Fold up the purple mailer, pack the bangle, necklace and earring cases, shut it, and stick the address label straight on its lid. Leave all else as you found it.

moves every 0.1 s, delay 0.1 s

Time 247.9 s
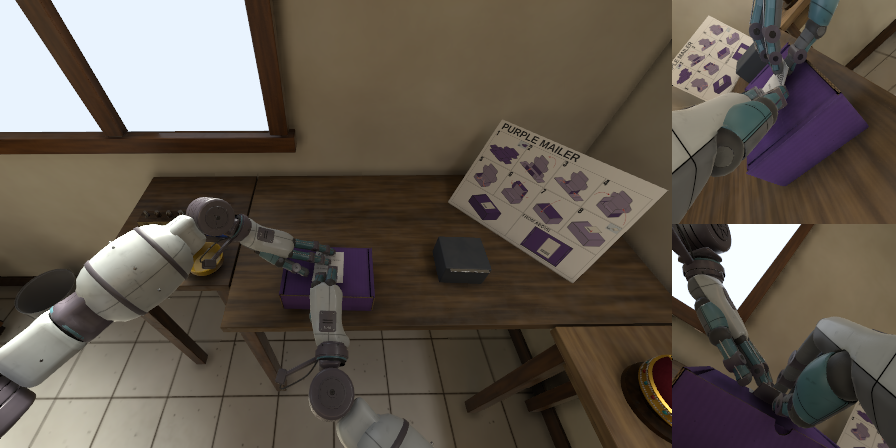C549 R493658341502553585502415553000t521548653i529564654m506564654e574659200 L463673364507598521400506503038t572372592i537319614m506308620e368622267 E500549

R500498502t501500500i500499500m500499500 L501501499
R500496502t500499500i500501500m500501500 L501497499m502505507
R500496503 L500495499i502508509m502505507
R500496503t500499500i500502500m500502500 L499494498m502501502
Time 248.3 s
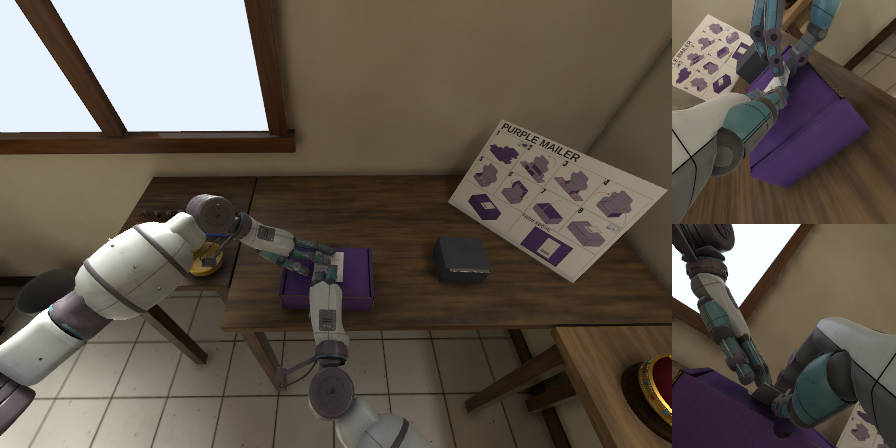C549 R493657341502553585502415553000t521546653i529565654m506565654e574659200 L463670364504598521400504502035t572372592i538323619m507311625e368621268 E500549

R500497502t500499500i500502500m500502500 L499494495m502503504
R500497502t500495500i500505500m500505500 L499496492m501504504
R500497502t500490500i500509500m500510500 L499499489m499500501
R500496502t500486499i500512500m500513500 L498502489i501501501m498499499
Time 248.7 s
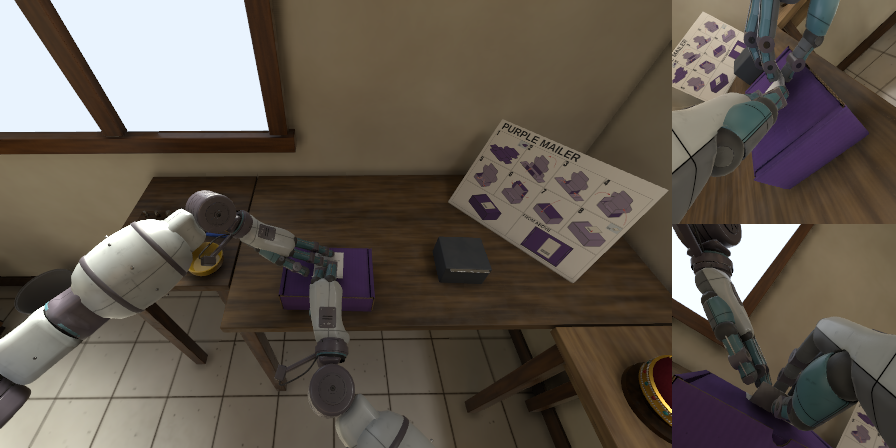C549 R493656342502553585502415553008t521541653i529570654m506570654e573659201 L463668361501598521400501502032t572372592i538326623m508313629e367620268 E500549

R500497501t500483499i500513500m500513500 L499505491m498498498
R500497502t500482498i500513500m500512500 L499508494i502500500m499498498
R500497502t500483498i500512500m500511500 L500511496i502500500
R500497502t501487498 L500513498i503500500
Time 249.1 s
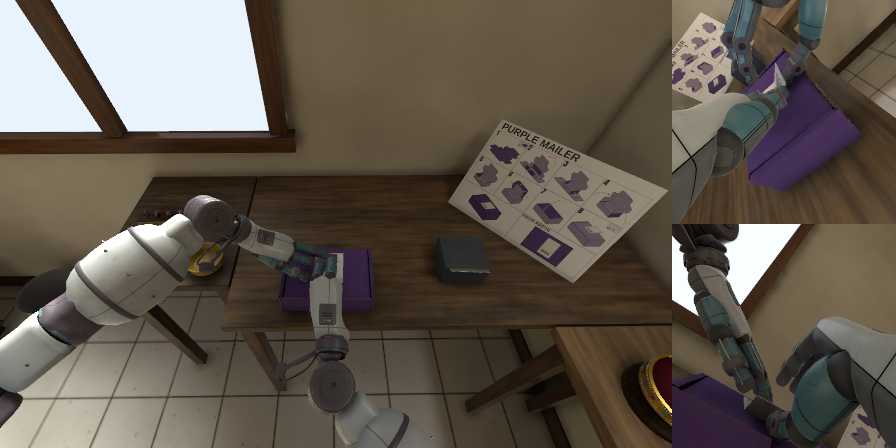C549 R493654343502553585502415553043t521523652i529586654m506586654e573659202 L462670359502598521400502502035t572372592i536324621m506310625e366620266 E500549

R500498501t501491499 L501514499i503501501m501500500
Rt501494500 L501516499m501501501
R500501500t501498501 L501517498m501502502
Rt501500501 L501516498i504504505m501503504
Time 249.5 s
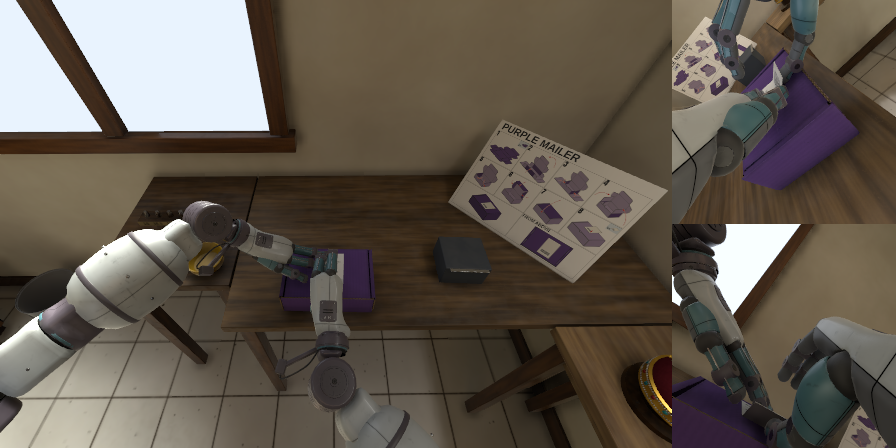C549 R494653344502553585502415553051t521518651i529590654m506590654e573659202 L463672359506598521400505503038t572372592i536320616m505307622e366621265 E500549

Rt501500502 L502514499
R500501501t501501502 Li505506507m502505506
Rt501501502 Li505507509m502507508
Rt501502502 Li506508509m502507508
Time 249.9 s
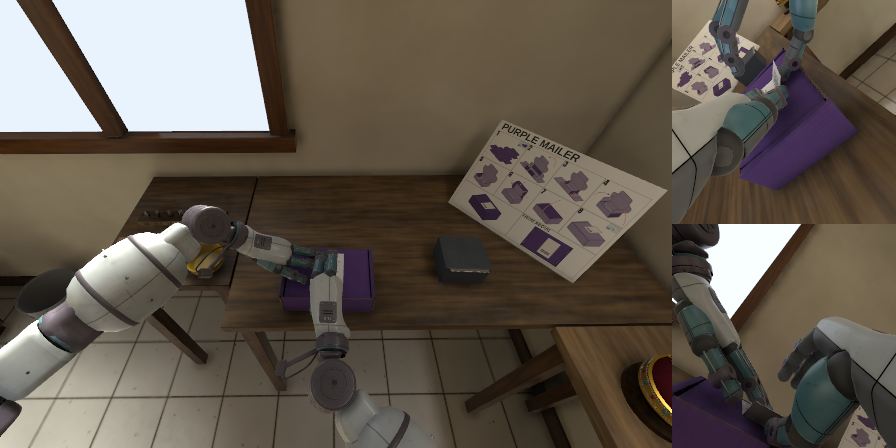C549 R493653343502553585502415553049t521521653i529590654m506590654e573659202 L463673360509597521400508502039t572372592i536319615m505307621e366622264 E500549

Li506509510m502507508
Rt501501501 Li506508509m503508509
Rt501501500 Li505509511
R500501501t501500500 Li505510511m502508509
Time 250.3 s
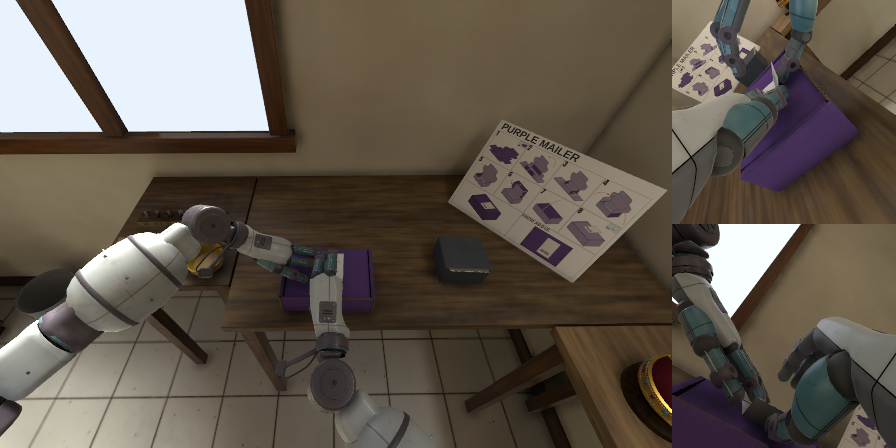C549 R493653343502553585502415553046t522524654i529590654m506590654e573659202 L463673360509597521400509502038t572372592i537320616m506308623e366622264 E500549

Lm502509509
R500500499 Li505510511m502509510
R500500498 L500512498i505509510
R500500497t500501500 Li505510510m502509510
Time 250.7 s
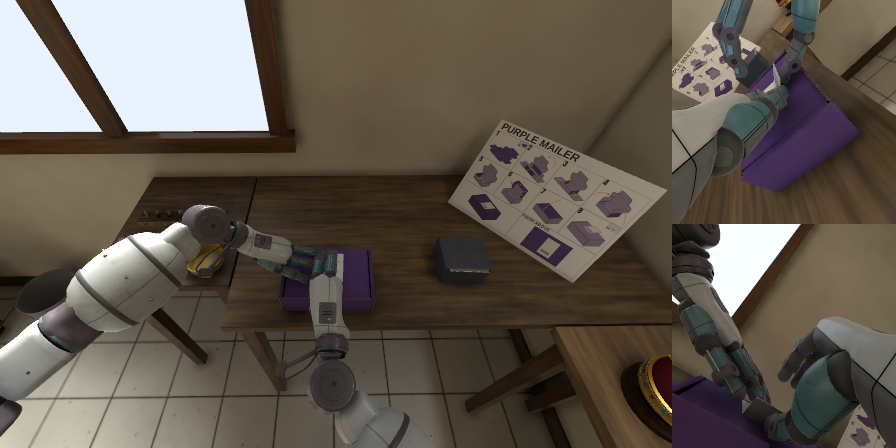C549 R493654343502553585502415553047t522523654i529590654m506590654e573659201 L463673359509597521400509503037t572372592i538321618m506309624e366622263 E500549

R500499497 Li505509509
R501500497t500502499 Li505509510
R501500498t499502499 Li505511511m502510510
R500501498 Lm502510511
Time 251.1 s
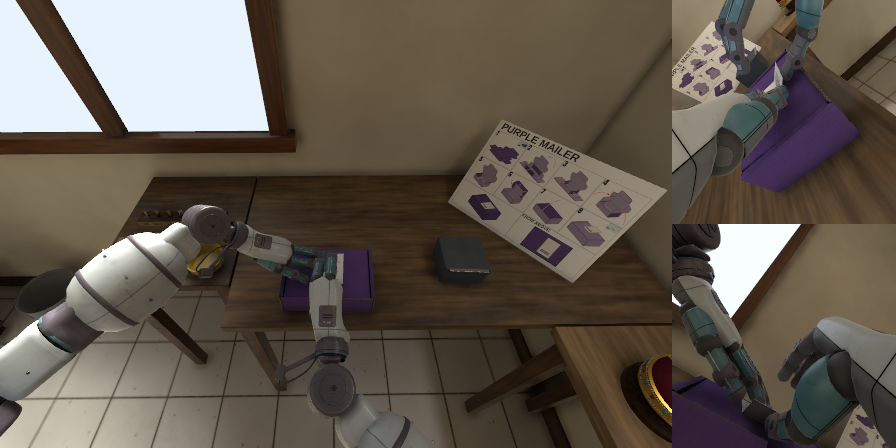C549 R493654341502553585502415553044t522525653i529590654m506590654e573659200 L463673360509597521400509502036t572372592i538321618m506309624e366622264 E500549

R500500498
Li505511511
hold
Lm501510510
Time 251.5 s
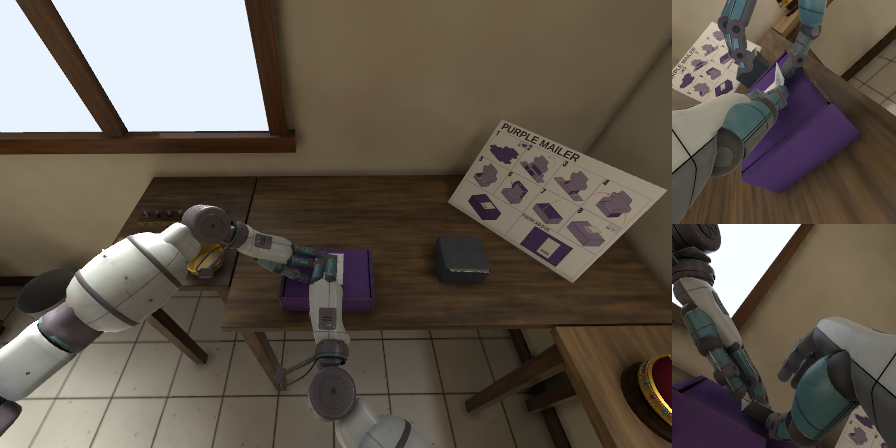C549 R493653340502553585502415553044t521526653i529590654m506590654e573659199 L463672359509597521400509502035t572372592i538322619m506310625e366622263 E500549

hold
Li505511511
hold
Lm501510511
R500501502
hold
Li505511512
hold
Li505512512
Li505510510
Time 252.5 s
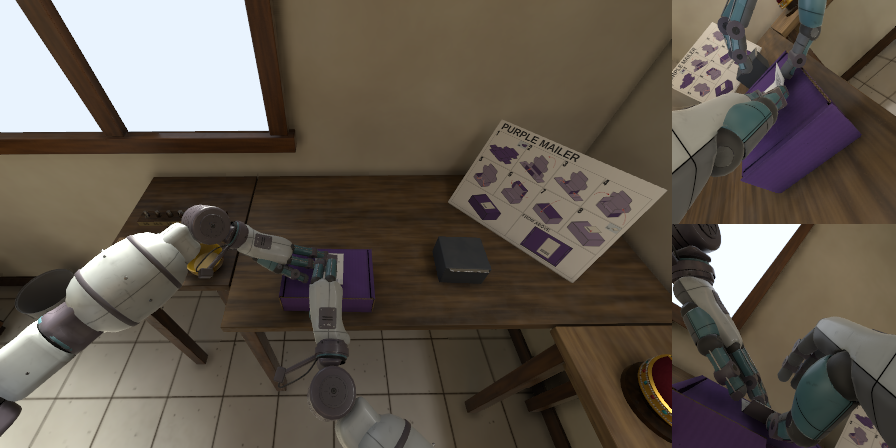C549 R493654341502553585502415553044t521526653i529590654m506590654e573659200 L463672360510597521400509502035t572372592i538322619m506310626e366622263 E500549

R500500498 L499512498
R500500490 L498508499500500511500i505511510
R500501483 L498505499
R500501479e509496486 L498502499
